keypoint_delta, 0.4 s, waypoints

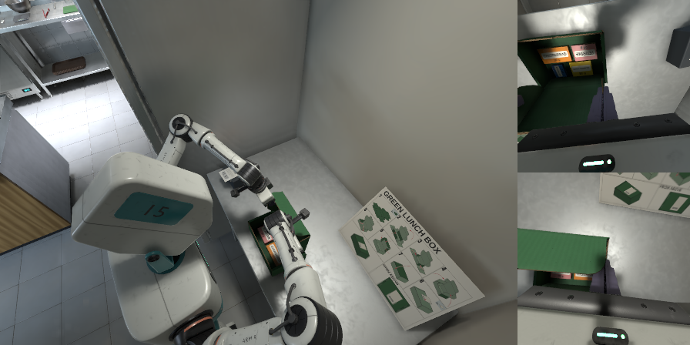R 101 887 352, 30 95 12, 38 0 -93, 2. L 13 886 541, 28 95 15, -47 0 88, 2. Base. Camera 1066, -3 78 62, 100 4 0

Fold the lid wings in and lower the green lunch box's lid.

R525502523498500497495500505 L521502523500500494496500502 B472500489
